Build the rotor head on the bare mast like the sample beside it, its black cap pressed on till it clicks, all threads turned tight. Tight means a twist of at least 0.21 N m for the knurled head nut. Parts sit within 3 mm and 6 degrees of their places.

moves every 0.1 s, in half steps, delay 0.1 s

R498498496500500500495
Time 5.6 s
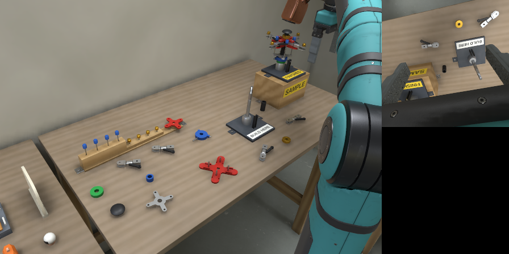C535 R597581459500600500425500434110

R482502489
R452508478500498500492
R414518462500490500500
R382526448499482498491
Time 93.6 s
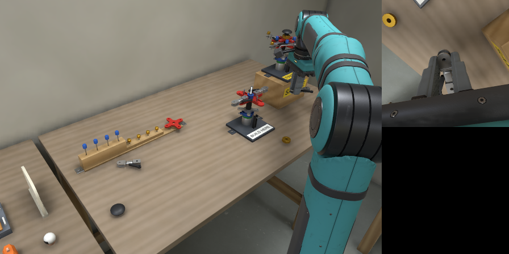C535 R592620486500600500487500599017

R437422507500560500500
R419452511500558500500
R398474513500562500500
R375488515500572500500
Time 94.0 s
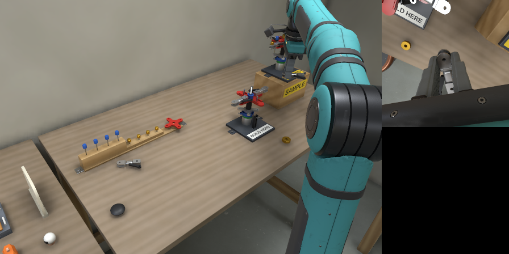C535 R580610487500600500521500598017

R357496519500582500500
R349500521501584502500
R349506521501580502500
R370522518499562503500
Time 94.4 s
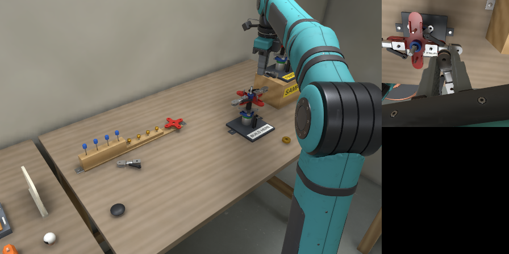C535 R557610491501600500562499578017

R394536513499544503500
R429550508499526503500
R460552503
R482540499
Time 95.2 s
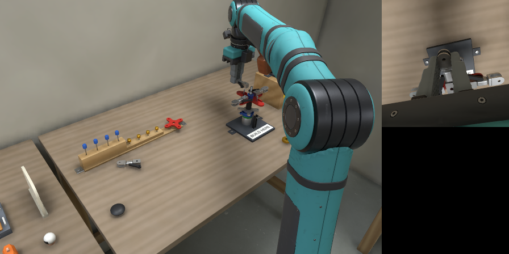C535 R542620493500600500577500564017

R501508497
R501520497502498499500
R501532497
R499534498
R499530498
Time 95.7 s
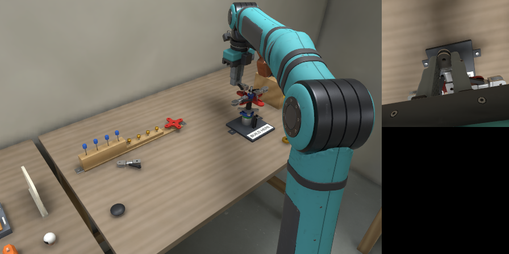C535 R542623493500600500576500565017

R501522497
R500512496
hold
hold
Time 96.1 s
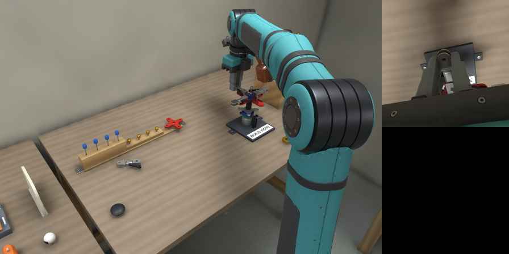C535 R542627493500600500576500565017

hold
R501498497500500500510
hold
hold
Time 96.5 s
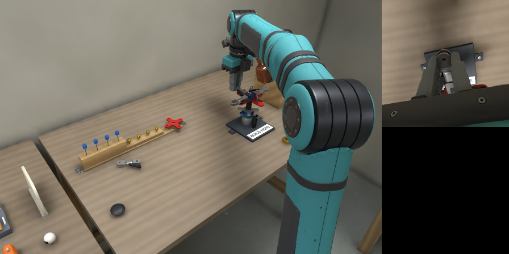C535 R542627493500600500576500565027

hold
hold
hold
hold
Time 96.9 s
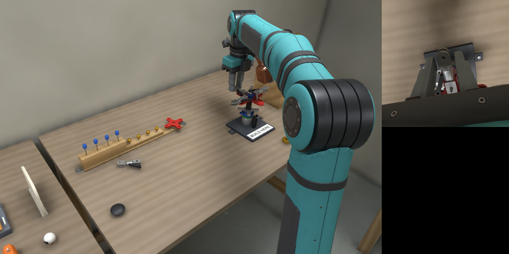C535 R542628493500600500576500565027

hold
R498496496
hold
hold
R498476496
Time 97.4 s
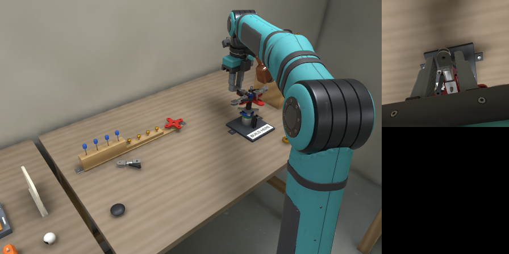C535 R542627493500600500576500565027

R491460491500500500503
R465452472500498500500
R434462447500494500503
R400478420500484500500
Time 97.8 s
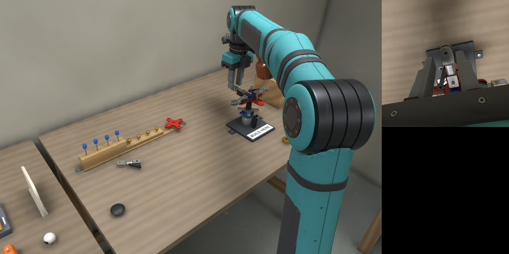C535 R539622491500600500576500565033

R378492402500472500503
R366504394500460500500
R362512391500454500503
R361516392500450500500
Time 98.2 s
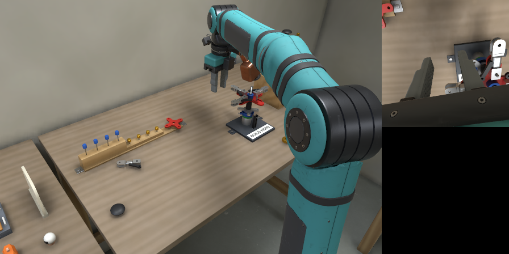C535 R520622477501600500565499576039

R360518390500448500500
R360518390498448501500
R360518390499446503500
R360520390499448503500
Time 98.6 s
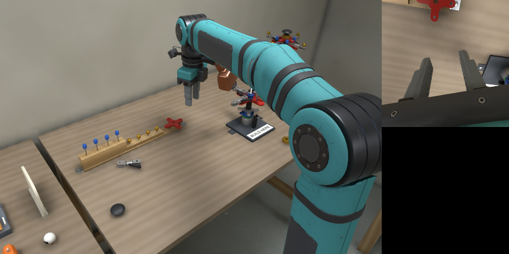C535 R498625460501600501541499591039

R361518392499446503500
R362522390498448501500
R362524391498448501500
R363532393498450501500
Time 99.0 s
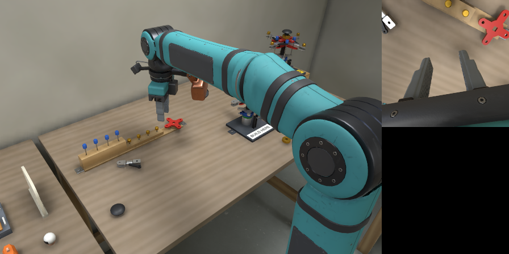C535 R476628442501600500513500599039

R367540398499454503500
R382552411499464503500
R403560423499476503500
R434564447
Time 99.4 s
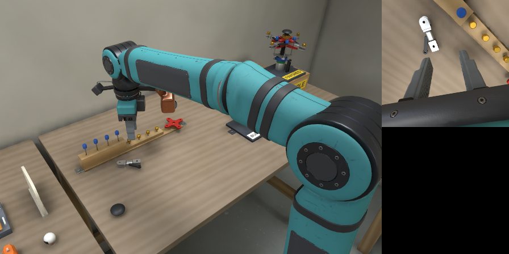C535 R455635427501600500489500599039

R460562466500494500500
R482544484
R493524494
hold
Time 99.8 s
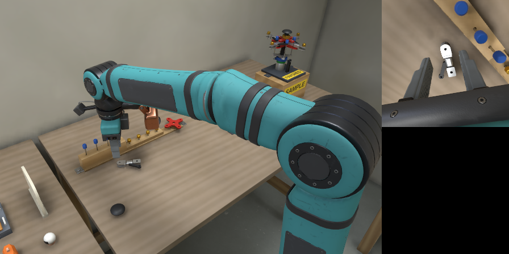C535 R448644421501600500485500599039

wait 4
R503498501
hold
hold
hold
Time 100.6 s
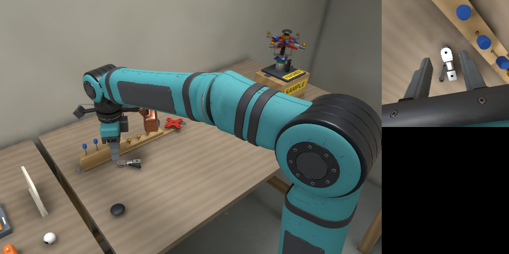C535 R448645421501600500485500599039

R513520500
R521540502
R523554503
R516550501
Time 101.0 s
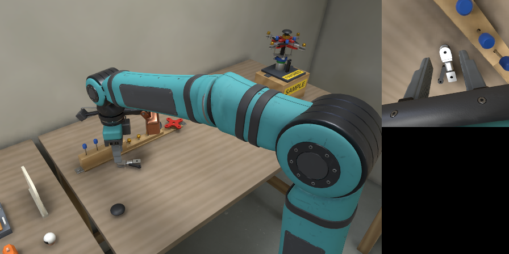C535 R450650422500600500485500599039

R509536500
R504524500
hold
R502504499
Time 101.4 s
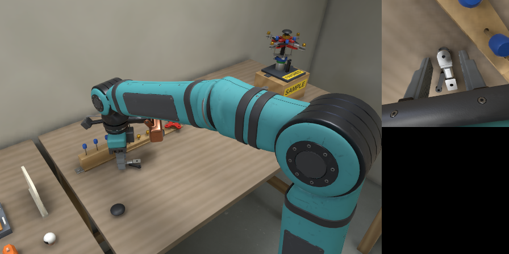C535 R451655422501600500485500599039

hold
R502498499500498500461
hold
hold
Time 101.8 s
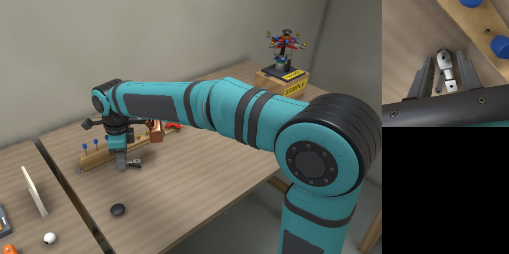C535 R451655422501600500484500599017

hold
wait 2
R502464499
R504428498501498502500
R510384502501490502500
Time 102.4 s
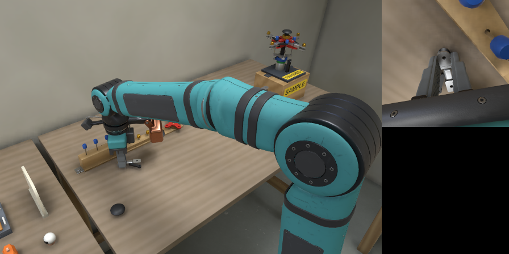C535 R451654422501600500484500599017

R520360504499480503500
R534356511498468501500
R547366516498458501500
R563388522500448500500
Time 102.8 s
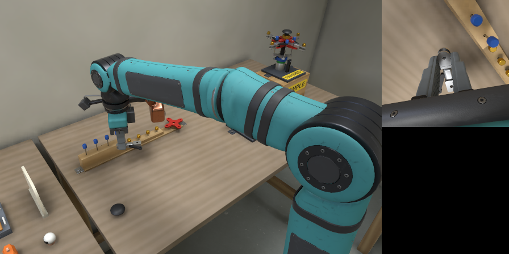C535 R454632423499600500473500596017

R579410528500444500500
R596434533500438500500
R613452541500434500500
R633468549501426502500
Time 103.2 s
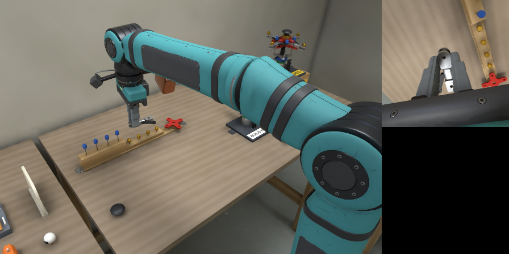C535 R466618428499600499444500583017

R651476556501420502500
R664480559500414500500
R666482560500412500500
R668482559500410500500
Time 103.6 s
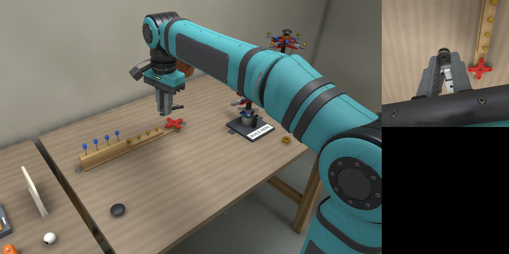C535 R490614437498600498414499550017

R669482561500410500500
R669482561499410498500
R667482562499410498500
R667482562499410498500
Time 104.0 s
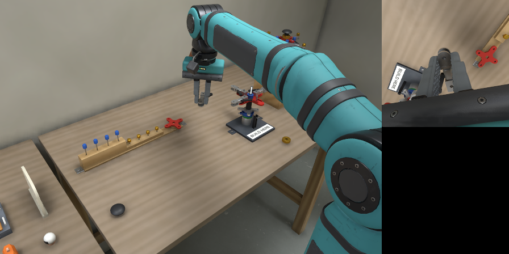C535 R517612447499600497400499503017

R667484562499412498500
R669486561499418498500
R666492560499428498500
R650506554499444498500
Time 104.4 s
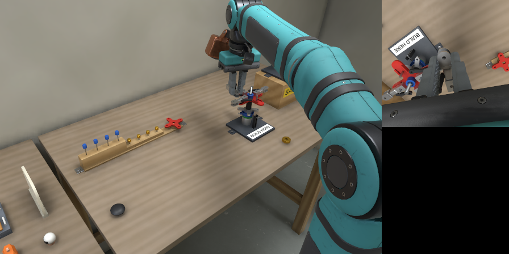C535 R543609457501600496410499456017

R629522547499462498500
R592540533501478497500
R557548518
R526540508
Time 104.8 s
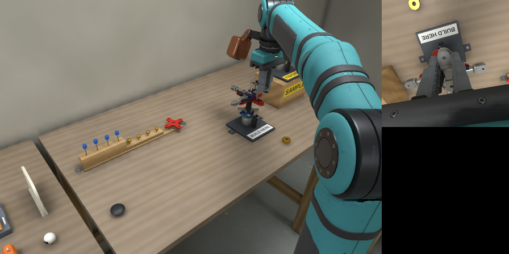C535 R563613464502600496422499438017

hold
hold
hold
hold
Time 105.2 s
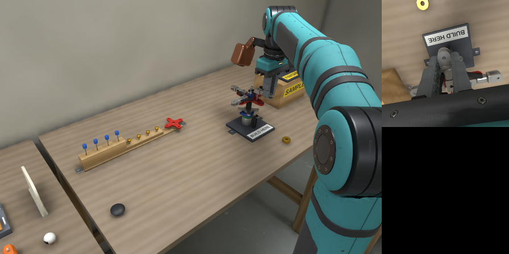C535 R565618465502600497422500437017

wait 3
R498496496
hold
hold
R500500496
R500504496503498501500
hold
hold
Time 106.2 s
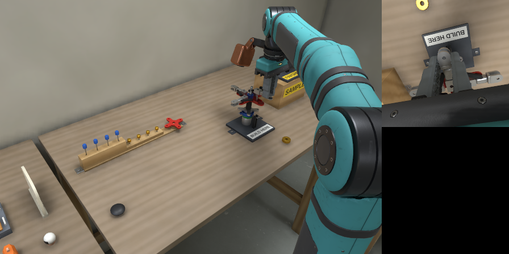C535 R565618465502600497423500437017

R501498497
hold
R501498497
hold
R501502497
R501512497500498500500
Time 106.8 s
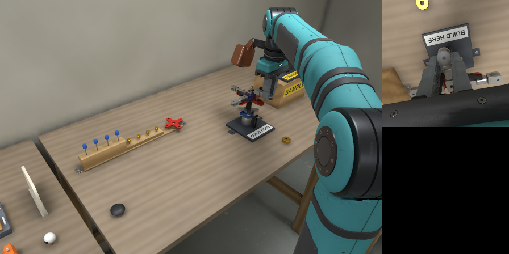C535 R565618465502600498423500436017

R501522497
R501530497
R500530496
R500526496
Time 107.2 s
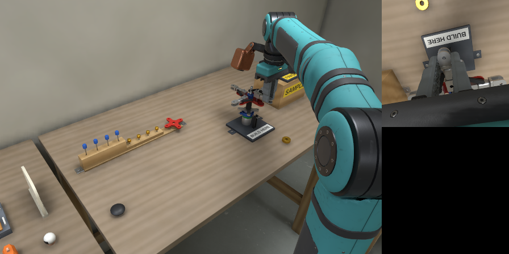C535 R566623465502600497423500436017

R501518497503498503500
R501512497506498504500
R501506497509500505500
R500502496
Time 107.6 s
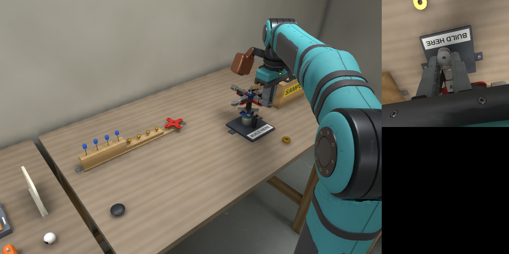C535 R566626465501600500424500435017

hold
hold
hold
R499498498500500500510
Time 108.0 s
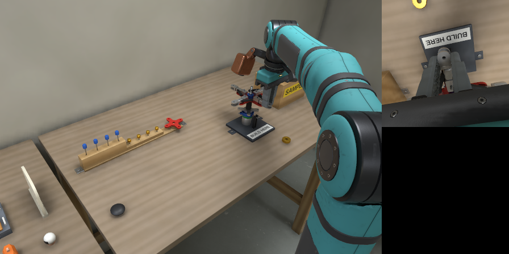C535 R566626465500600501423501436017

hold
hold
hold
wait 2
R498476496500498500503
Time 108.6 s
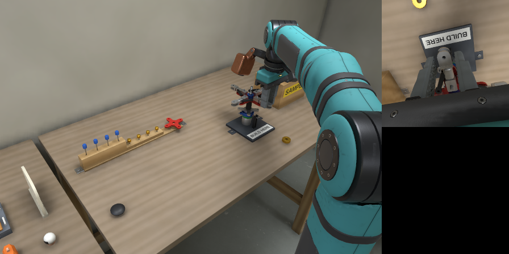C535 R566626465500600501423501436027

R490454498500498500511
R465438501500496500500
R434438504500492500511
R391454508500480500500
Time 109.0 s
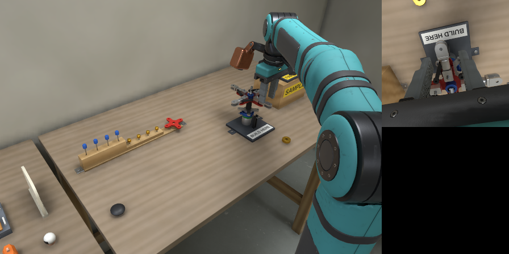C535 R561619465500600501425501434049

R362468510500468500512
R341484513500458500500
R334492512500454500503
R330498514498452501500
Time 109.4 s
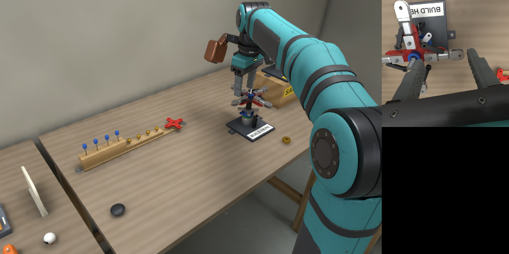C535 R538615468500600501439501421064

R330498514499452503500
R335498514499452503500
R343502512501454502500
R361512509500458500500
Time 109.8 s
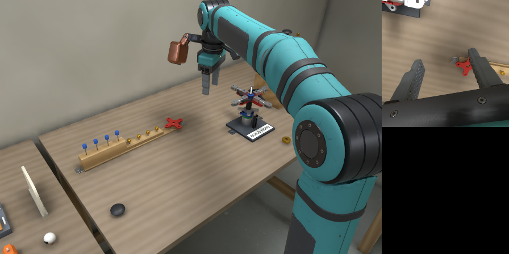C535 R512615470500600500462501407064

R381528508500464500500
R402550507498468501500
R422570507499470503500
R443594504499474503500
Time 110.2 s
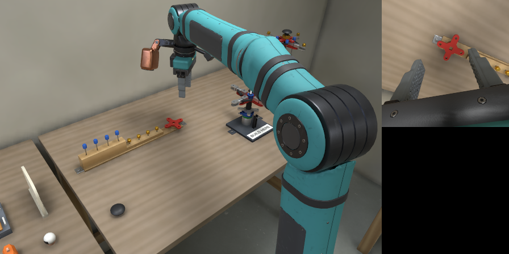C535 R494622472501600500481500402064

R459608501501478502500
R478602499500486500500
R488582499
R497550497
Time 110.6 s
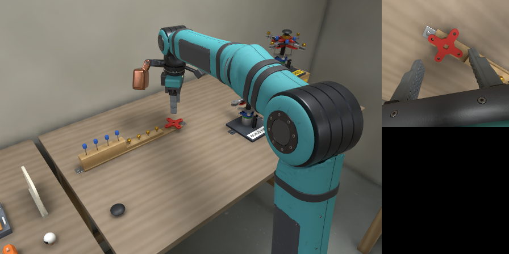C535 R489638472500600500491500400064

hold
hold
hold
hold
R497522499
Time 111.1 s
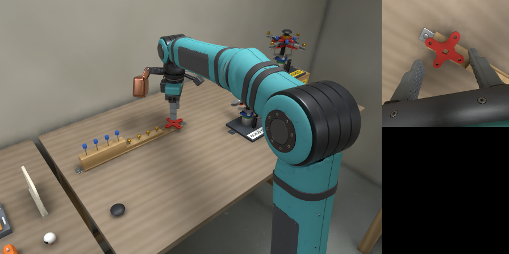C535 R489641472500600500491500400064

R493544499
R493556499
R493550499
R497534497
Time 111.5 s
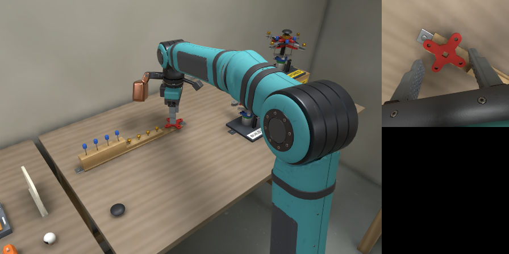C535 R488648472500600500491500400064

R499522498
R499510498
hold
hold
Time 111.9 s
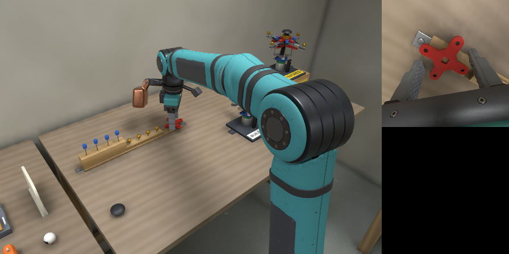C535 R488652472500600500491500400064

R501498497500498500460
R501498497500498500460
R501498497500500500460
R499496498500500500460
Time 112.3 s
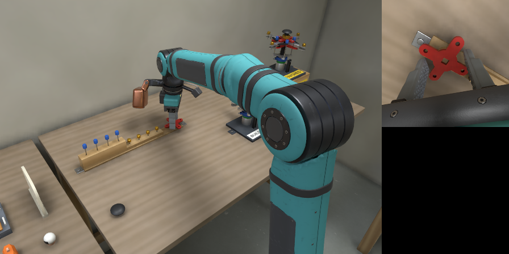C535 R488652472500600500492500400041

R499496498500500500490
R499496498500500500490
R501498497500500500490
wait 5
R499468498
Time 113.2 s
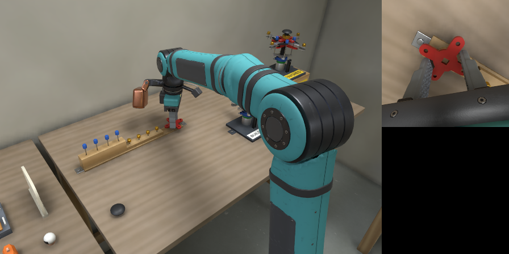C535 R488652472500600500491500400041

R501436497
R504392498
R508364498
R518352501
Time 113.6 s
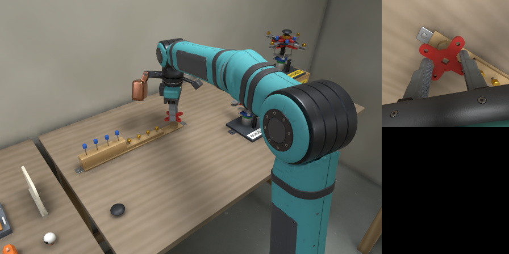C535 R488639472500600500491500400041

R527354501
R540370501
R550390504
R563416504
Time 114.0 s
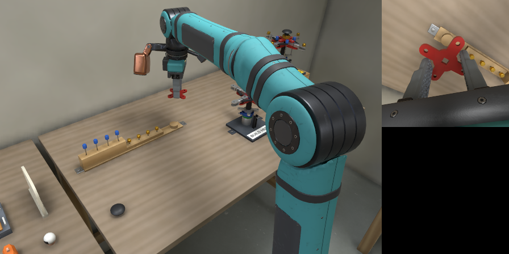C535 R493618473500600500491500400041

R575438505
R597462506
R616480508
R637492512
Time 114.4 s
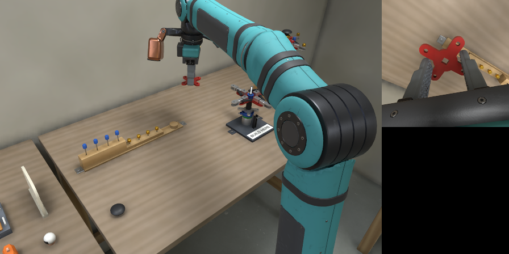C535 R507610474500600500491500400041

R651498512
R658498514
R660498513
R653502513
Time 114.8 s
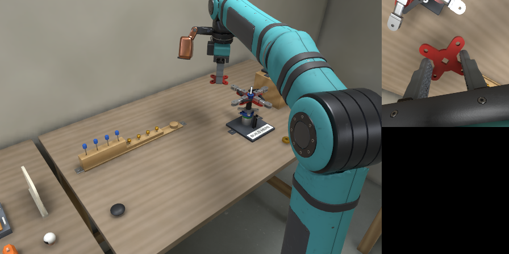C535 R532610477499600500491500400041

R642506512
R612516508
R577524504
R542520501
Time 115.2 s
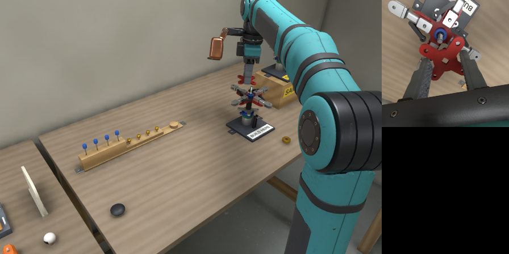C535 R551612479500600500491500400041

R519512498502500499500
hold
hold
hold
